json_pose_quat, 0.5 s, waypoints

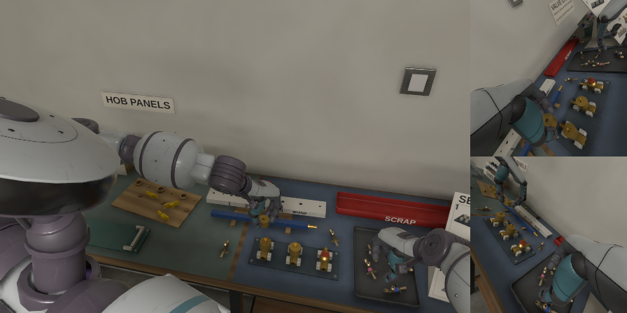R 689 -323 98, 3 12 -99, 70 70 10, 28, tips 21 24 153, 22 91 155, 9 54 93. L 643 19 124, 0 0 -100, -97 25 0, 27, tips 21 -33 153, 33 -79 154, 8 -81 154. Base. Camera -62 -386 954, 66 47 -59, 56 -83 -3
{"right": {"position": [0.689, -0.323, 0.098], "rotation": [0.010, -0.379, -0.923, -0.061], "gripper": 0.028, "thumb": [0.021, 0.024, 0.153], "index": [0.022, 0.091, 0.155], "middle": [0.009, 0.054, 0.093]}, "left": {"position": [0.643, 0.019, 0.124], "rotation": [0.002, 0.611, -0.791, 0.000], "gripper": 0.027, "thumb": [0.021, -0.033, 0.153], "index": [0.033, -0.079, 0.154], "middle": [0.008, -0.081, 0.154]}, "base": [0.000, 0.000, 0.000]}

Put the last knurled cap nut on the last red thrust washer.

{"right": {"gripper": 0.027, "thumb": [0.021, 0.025, 0.153], "middle": [0.009, 0.055, 0.093]}, "left": {"position": [0.668, -0.144, 0.107], "rotation": [-0.002, 0.815, -0.579, 0.002], "gripper": 0.012, "thumb": [0.022, -0.046, 0.150], "index": [0.032, -0.073, 0.153], "middle": [0.008, -0.075, 0.152]}}
